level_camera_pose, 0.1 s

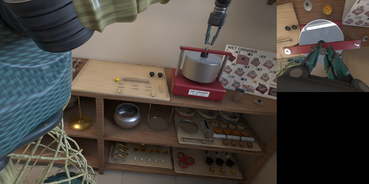R 435 247 992, -1 100 0, 88 0 -48, 20. Base. Camera 581, 5 54 84, 100 -10 0
R609562498499600500588500452020 B500500500

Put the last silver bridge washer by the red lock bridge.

R621562494500600499588500452018
